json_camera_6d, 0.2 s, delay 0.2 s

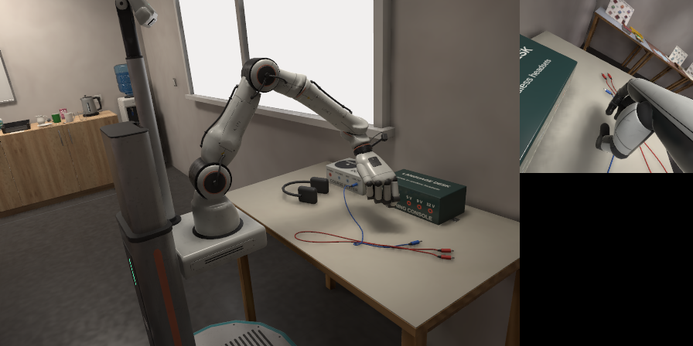R 437 113 1296, 16 92 36, 28 31 -91, 10, tips 24 44 155, 25 90 157, 9 62 105, -14 57 94, -30 55 85. Base. Camera 660, -10 -94 -34
{"arm": {"position": [0.437, 0.113, 1.296], "rotation": [0.947, -0.244, 0.210, 0.281, 0.308, -0.909], "gripper": 0.010, "thumb": [0.024, 0.044, 0.155], "index": [0.025, 0.090, 0.157], "middle": [0.009, 0.062, 0.105], "ring": [-0.014, 0.057, 0.094], "little": [-0.030, 0.055, 0.085]}, "base": [0.000, 0.000, 0.000]}

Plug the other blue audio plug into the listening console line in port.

{"arm": {"position": [0.455, 0.154, 1.205], "rotation": [0.956, -0.235, 0.175, 0.243, 0.301, -0.922], "gripper": 0.010, "thumb": [0.024, 0.044, 0.155], "index": [0.025, 0.090, 0.157], "middle": [0.009, 0.061, 0.105], "ring": [-0.014, 0.057, 0.094], "little": [-0.030, 0.055, 0.084]}, "base": [0.000, 0.000, 0.000]}
